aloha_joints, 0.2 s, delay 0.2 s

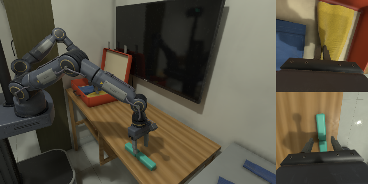R joints 46 47 -4 57 -18 55 42, 433 -672 67, 1 -14 -99, -99 -13 0, 61. L joints -10 52 -2 93 -23 28 30, 539 82 45, 17 -16 -97, 4 -98 17, 7. Torso joints 494. Base. Camera 64 -1089 581, 57 72 -39, 80 -60 6
[-0.183, 0.908, -0.035, 1.632, -0.397, 0.486, 0.529, 0.06, 0.808, 0.825, -0.068, 0.990, -0.313, 0.962, 0.727, 0.55, 0.494, 0.000, 0.000, 0.000]

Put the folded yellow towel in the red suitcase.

[-0.190, 0.849, -0.020, 1.633, -0.383, 0.546, 0.519, 0.05, 0.808, 0.825, -0.068, 0.990, -0.313, 0.962, 0.727, 0.55, 0.494, 0.000, 0.000, 0.000]
